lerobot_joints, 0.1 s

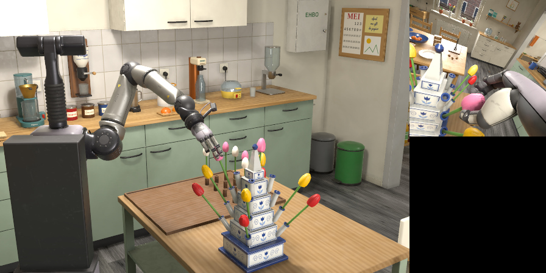R joints 145 12 -118 123 22 -18 55, -102 -546 352, -8 -48 -87, -98 -10 15, 29, tips 13 16 104, 20 58 106, 5 59 105, -8 35 50. Torso joints 822. Base. Camera -1532 -477 833, 96 -2 -28, -2 -100 -1
{"j1.pos": 145.4, "j2.pos": 12.3, "j3.pos": -118.4, "j4.pos": 122.6, "j5.pos": 22.0, "j6.pos": -18.5, "j7.pos": 54.9, "grip.pos": 36, "thumb_x.pos": 13.2, "thumb_y.pos": 16.5, "thumb_z.pos": 104.5, "index_x.pos": 19.5, "index_y.pos": 58.3, "index_z.pos": 105.6, "middle_x.pos": 4.7, "middle_y.pos": 58.6, "middle_z.pos": 105.4, "ring_x.pos": -8.0, "ring_y.pos": 34.6, "ring_z.pos": 49.8, "t1.pos": 822.1, "forward.pos": 0.0, "left.pos": 0.0, "turn_left.pos": 0.0}

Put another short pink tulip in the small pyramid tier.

{"j1.pos": 144.5, "j2.pos": 9.5, "j3.pos": -120.5, "j4.pos": 122.0, "j5.pos": 21.0, "j6.pos": -22.3, "j7.pos": 54.2, "grip.pos": 55, "thumb_x.pos": 13.2, "thumb_y.pos": 8.9, "thumb_z.pos": 104.5, "index_x.pos": 19.5, "index_y.pos": 69.2, "index_z.pos": 105.6, "middle_x.pos": 4.7, "middle_y.pos": 68.6, "middle_z.pos": 105.4, "ring_x.pos": -8.0, "ring_y.pos": 34.1, "ring_z.pos": 51.8, "t1.pos": 822.1, "forward.pos": -0.1, "left.pos": -0.1, "turn_left.pos": 0.0}
